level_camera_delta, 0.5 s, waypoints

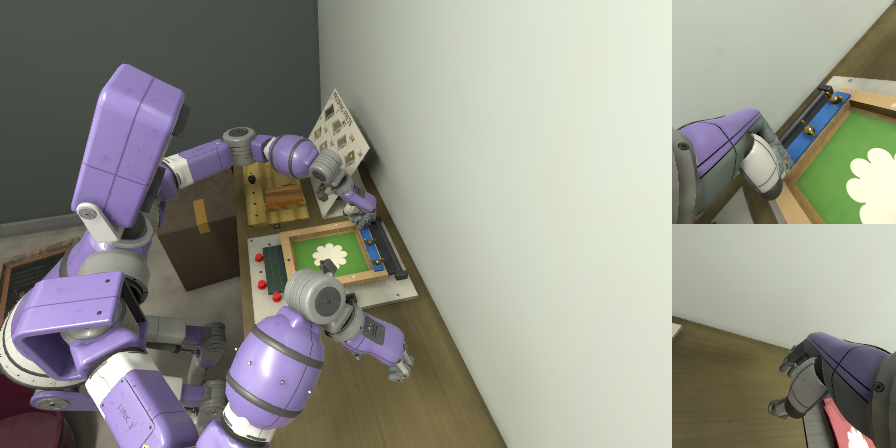R 74 630 283, 0 100 0, 98 0 -19, 46, tips 15 17 125, 21 77 126, 4 77 126, -13 77 122. L 74 756 744, 0 100 -1, -99 0 12, 0, tips 21 -43 81, 18 -42 122, 6 -44 74, -10 -40 66. Base. Camera 822, 0 71 71, 100 0 0

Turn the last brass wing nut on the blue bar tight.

R501501500500500500501t500500500i500499500m500500500r500499500 L492500506500511499500t500499499i498492503m500500500r500500500 B500500500
